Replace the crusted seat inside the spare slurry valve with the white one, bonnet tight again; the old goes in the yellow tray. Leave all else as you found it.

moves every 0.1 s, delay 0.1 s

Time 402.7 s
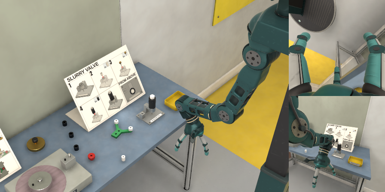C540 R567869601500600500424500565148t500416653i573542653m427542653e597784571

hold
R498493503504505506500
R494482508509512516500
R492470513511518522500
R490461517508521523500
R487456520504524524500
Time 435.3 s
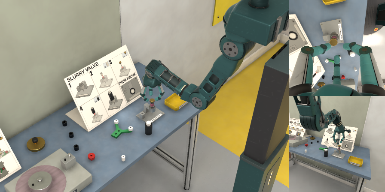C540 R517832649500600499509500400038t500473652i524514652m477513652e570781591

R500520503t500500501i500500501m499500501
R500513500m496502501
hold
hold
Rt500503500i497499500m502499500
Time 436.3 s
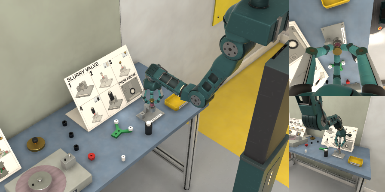C540 R517839652500600500505500400025t500481653i518510653m481511652e569781592

Rt500502499i498499499m501500500
Rt500505497i493496496m506497497
Rt500509495i488493493m511494494
Rt500512494i485491491m514492492
Rt500510496i487493494m511493495
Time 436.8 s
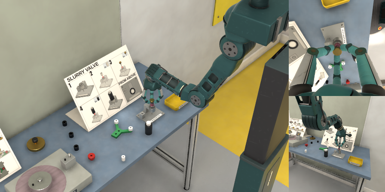C540 R517839652500600500505500400021t500483652i516510652m482510652e569781592

Rt500508497i490494495m509495496
hold
hold
R500489500
R499480500
R497475499
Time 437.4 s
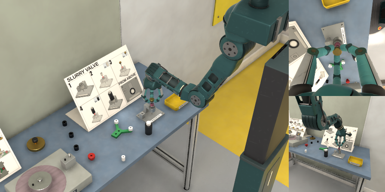C540 R517837652500600500505500400021t500483653i516509652m482510652e569781592

R492478497
R481488493t500510495i488493494m511493494
R471501490t500511495i486492493m513493494
R471515490m513492493
R479524493t500511495
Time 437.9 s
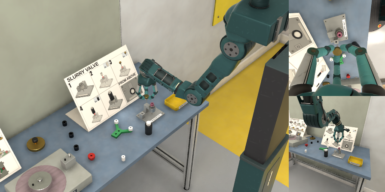C540 R508831649500600500505500400021t500483652i516509652m482510652e564779593

R490531496
R497532499
R500527500
R501520500
R500517500
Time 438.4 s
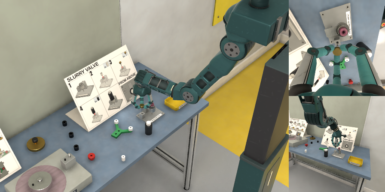C540 R504846648500600500505500400020t500483652i516509652m483510652e560777594

R500516500500500500500
R500513500
R500511500
R500507500
R500504500
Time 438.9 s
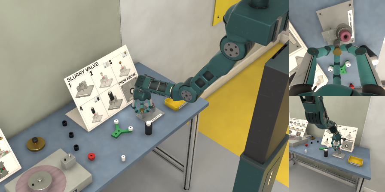C540 R505853648500600500505500400021t500483652i516509652m483510652e558776595

hold
hold
hold
Rt500506498i493496497m507496497
Rt500501500i499500500m501500500
Rt500499500i501500500m499500500
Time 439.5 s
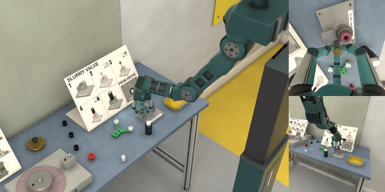C540 R505853648500600500505500400021t500483653i517510652m482510652e558776595

Rt500499500i501501500m499501500
Rt500498499i501501499m498501499
Rt500497499i502501499m498501499
Rt500492500i505503500m495503500
Rt500494500m496502501
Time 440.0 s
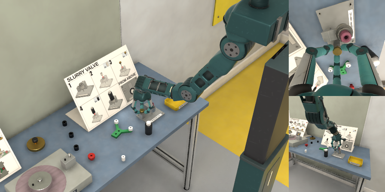C540 R504853648500600500505500400027t500480652i519511652m480511652e558776595

Rt500496500i503502500m499501501
hold
R500493500
R500481500
R502468500
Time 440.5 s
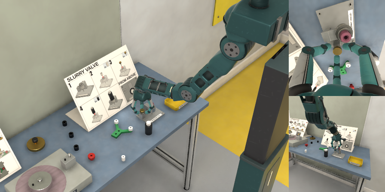C540 R504852648500600500505500400036t500474652i523513652m477513653e558776595

R505461501
R515466505t500501500i499499500m502499500
R528480509t500504499i495497498m506497498
R532497510t500502500i499499500m502499500
R525510509t500502499i497499499m503498499
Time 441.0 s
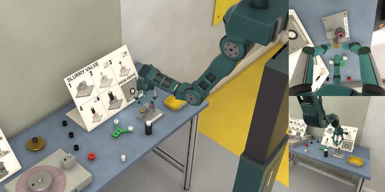C540 R510837649500600500505500400033t500475652i522513652m479512652e565779593

R513517506t500506498i493496498m507496497
R506520502t500500501i500500501m499501501
R501515500
R500508499m495503502
Rt500499500
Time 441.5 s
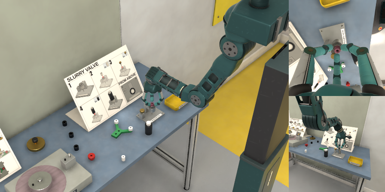C540 R518844652500600500505500400027t500477652i519511652m482511652e569781592

R500500500
Rt500506500i496498500m505497500
Rt500505500m505497500
Rt500505500i495497500m505497500
Rt500505500i495497500m505497500
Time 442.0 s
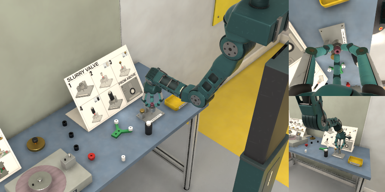C540 R517845652500600500505500400023t500481653i518510653m483510653e569781592

Rt500505500i496497500m505497500
Rt500505500i495497500m505497500
Rt500501500i498499499m502499499
Rt500504497i493496496m507496495
Rt500508495i488493493m513493492
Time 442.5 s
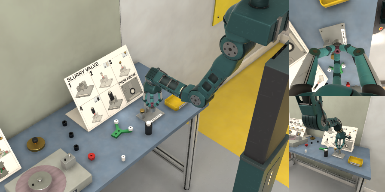C540 R517845652500600500505500400015t500486653i514508654m486508654e569781592

R500500500t500511494i485491491m516491491
hold
hold
R500490500m514492492
R501480501
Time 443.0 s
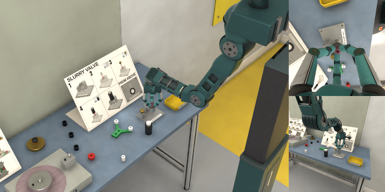C540 R517845652500600500505500400012t500487652i514508652m487507652e569781592

R506476505500499500500
R514480509
R527488518500498500500
R539496526500497500500
R548501533499496500500
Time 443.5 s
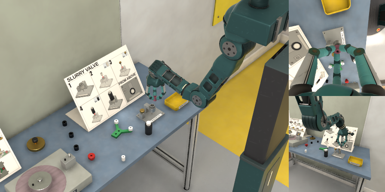C540 R523835656500600500507500400012t500487652i514508652m487507652e572782593

R550502535500496500500
R549502534500496500500
R544501530500496500500
R534500524501497500500
R522500515501498499500
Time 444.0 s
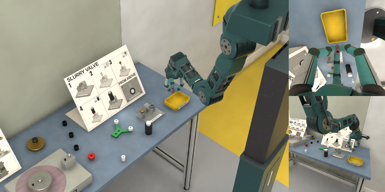C540 R547836673499600499514499401012t500487652i514508652m487507652e580782597

R511500507
R504500503
hold
hold
hold
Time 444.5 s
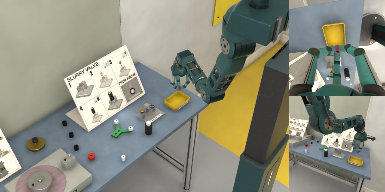C540 R553836677500600500515500401012t500487652i514508652m487507652e582782599

R499511502
R498524504
R498536505
R498541504
R499539502
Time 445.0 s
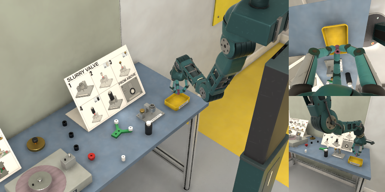C540 R553847678500600499515499401012t500487652i514508652m487507652e581781601

R500531501
R500522500
R500514500
R500508500
R500504500
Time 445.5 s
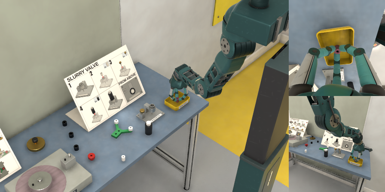C540 R552860679500600500515500401012t500487652i514508652m487507652e579779605

hold
hold
hold
Rt500505498i492496496m508496496
Rt500501500i499500500m501500500
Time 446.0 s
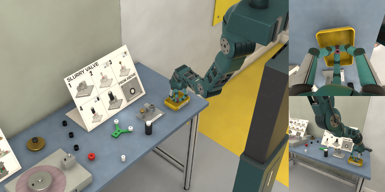C540 R552860679500600500515500401013t500487652i514508652m487507652e579779605

Rt500499500i501500500m499500500
Rt500498500i501501500m499501500
Rt500498499i502501499m498501499
Rt500497499
Rt500495500i504502500m496502500
Ri503502500
